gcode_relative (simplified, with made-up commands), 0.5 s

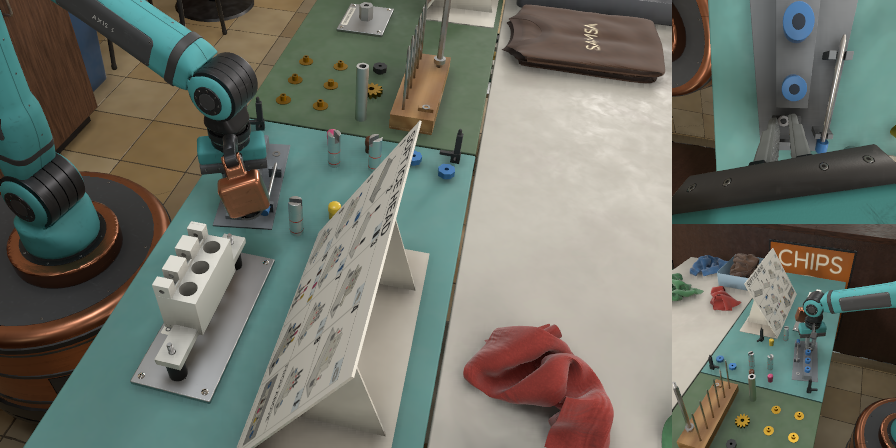R 595 -40 825, 0 0 -100, 86 51 0, 14. Camera 1051 -754 1572, -25 67 -70, 93 36 0

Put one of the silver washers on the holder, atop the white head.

G91 G1 X11.5 Y-23.8 Z49.1 A0.0 B0.0 C11.7 S10.4
